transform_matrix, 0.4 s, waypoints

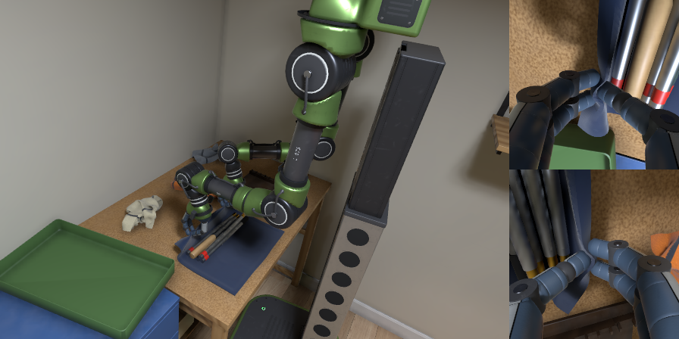R 386 -61 86, 25 -4 -97, 96 -13 26, 0, tips 0 -11 144, 12 3 146, -12 3 147. L 418 149 86, 25 -4 -97, -96 13 -26, 0, tips 0 11 144, 12 -4 146, -12 -4 147. Base. Camera -34 956 939, 25 -81 -52, -92 -37 13
right matrix: 0.136 0.958 0.253 0.386 0.991 -0.130 -0.040 -0.061 -0.005 0.256 -0.967 0.086; gripper: 0.000; thumb: 0.000 -0.011 0.144; index: 0.012 0.003 0.146; middle: -0.012 0.003 0.147
left matrix: -0.135 -0.958 0.252 0.418 -0.991 0.130 -0.039 0.149 0.005 -0.255 -0.967 0.086; gripper: 0.000; thumb: 0.000 0.011 0.144; index: 0.012 -0.004 0.146; middle: -0.012 -0.004 0.147
base: 0.000 0.000 0.000

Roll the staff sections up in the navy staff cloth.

right matrix: 0.136 0.908 0.397 0.352 0.991 -0.125 -0.054 -0.056 0.000 0.401 -0.916 0.091; thumb: 0.000 0.008 0.134; index: 0.012 -0.013 0.138; middle: -0.012 -0.012 0.138
left matrix: -0.136 -0.908 0.396 0.383 -0.991 0.125 -0.054 0.154 0.000 -0.400 -0.917 0.090; thumb: 0.000 -0.009 0.134; index: 0.012 0.011 0.138; middle: -0.012 0.013 0.138
